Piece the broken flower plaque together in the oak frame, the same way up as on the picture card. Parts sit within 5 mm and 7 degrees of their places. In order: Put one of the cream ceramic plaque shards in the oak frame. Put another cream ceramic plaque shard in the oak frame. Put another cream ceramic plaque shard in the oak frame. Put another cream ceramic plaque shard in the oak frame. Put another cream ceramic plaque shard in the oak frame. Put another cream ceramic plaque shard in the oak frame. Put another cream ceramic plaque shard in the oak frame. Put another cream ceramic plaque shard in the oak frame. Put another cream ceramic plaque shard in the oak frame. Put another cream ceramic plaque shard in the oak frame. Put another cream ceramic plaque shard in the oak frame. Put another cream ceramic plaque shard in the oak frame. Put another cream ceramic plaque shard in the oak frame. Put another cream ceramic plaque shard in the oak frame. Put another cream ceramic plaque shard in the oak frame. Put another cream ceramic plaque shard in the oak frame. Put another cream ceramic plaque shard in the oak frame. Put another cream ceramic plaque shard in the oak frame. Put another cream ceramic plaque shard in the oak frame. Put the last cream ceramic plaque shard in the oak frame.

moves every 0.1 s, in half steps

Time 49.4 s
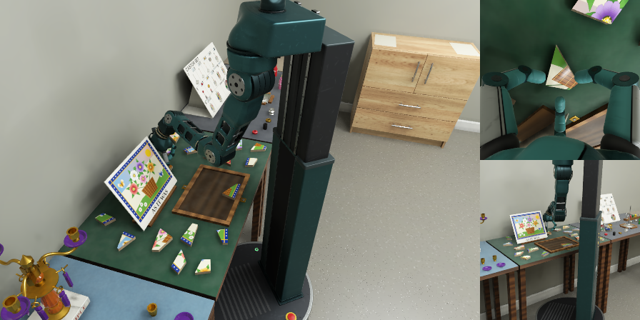C538 R419728535500600500600500493051t500466638i529517639m471517639e484674487

hold
R502508501
R502516501
R501522498
R500522500
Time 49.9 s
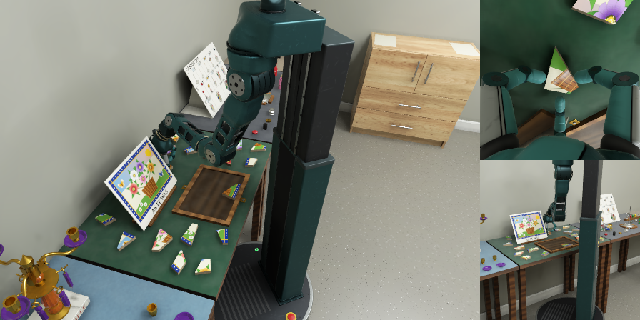C538 R420731535500600500600500493051t500466638i529517639m471517639e484674487

R500518500
R500510500
hold
hold
Rt500504498i498499498m502499498
Rt500506498i496498498m504498498
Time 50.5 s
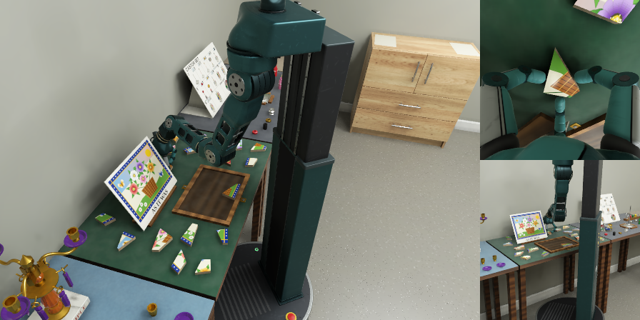C538 R420733535500600500600500493051t500466638i529517639m471517639e484674487

Rm504498498
Rt500502499i497498499m504498499
hold
Rt500497501i497498498m502499499
Rt500499501i495497497m504497498
